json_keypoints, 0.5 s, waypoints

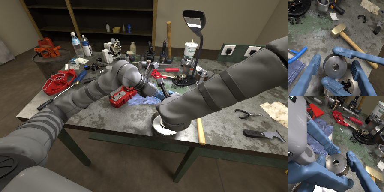R 536 75 126, 80 23 -55, 53 -70 49, 50. L 538 70 119, 40 -62 -68, -71 -67 20, 73. Camera 98 28 532, 69 25 -68, 34 -94 0
{"right": {"points": [439.1, 47.2, 191.5, 517.2, 98.9, 108.8, 554.1, 50.2, 142.7]}, "left": {"points": [490.0, 144.1, 200.9, 504.5, 38.7, 128.5, 570.6, 101.4, 110.1]}}

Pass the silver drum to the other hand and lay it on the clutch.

{"right": {"points": [439.0, 47.1, 191.6, 519.8, 95.4, 111.3, 551.5, 53.5, 140.4]}, "left": {"points": [489.9, 144.1, 201.0, 515.2, 48.9, 125.6, 559.9, 91.2, 113.2]}}
